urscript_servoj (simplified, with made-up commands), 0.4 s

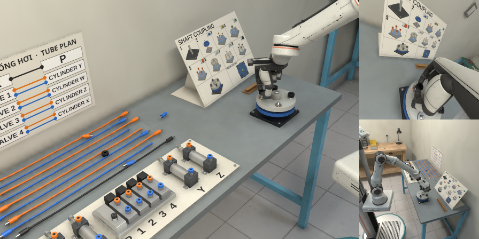R joints -21 11 121 -63 37 78, 596 125 89, 0 0 -100, 92 -40 0, 9, tips 25 44 155, 25 86 156, 9 64 89, -14 61 80, -31 59 72. Torso joints 516. Base. Camera -411 1035 880, 73 -39 -56, -50 -87 -4
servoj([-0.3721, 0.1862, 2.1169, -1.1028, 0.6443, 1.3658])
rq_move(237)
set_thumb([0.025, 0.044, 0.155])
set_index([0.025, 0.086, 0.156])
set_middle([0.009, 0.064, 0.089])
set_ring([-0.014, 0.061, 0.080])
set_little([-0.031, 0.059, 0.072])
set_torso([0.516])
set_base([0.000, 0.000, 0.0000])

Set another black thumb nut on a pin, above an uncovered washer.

servoj([-0.3720, 0.2032, 2.1257, -1.1335, 0.6257, 1.4126])
rq_move(255)
set_thumb([0.025, 0.051, 0.153])
set_index([0.026, 0.078, 0.153])
set_ring([-0.015, 0.061, 0.079])
set_little([-0.030, 0.059, 0.073])
